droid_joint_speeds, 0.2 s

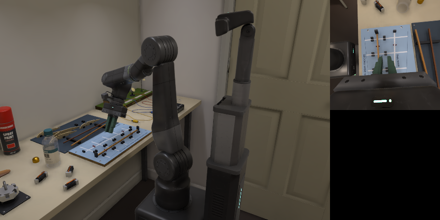R joints 16 17 93 30 80 68, 420 -48 80, 2 50 -87, 100 -3 0, 13. Torso joints 327. Base. Camera -333 798 617, 44 -82 -37, -88 -48 1

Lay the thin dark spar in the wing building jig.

[-0.25, 0.37, -0.75, -0.01, 0.20, 0.40, 0.88, 0.000, 0.000, 0.000, 0.00]
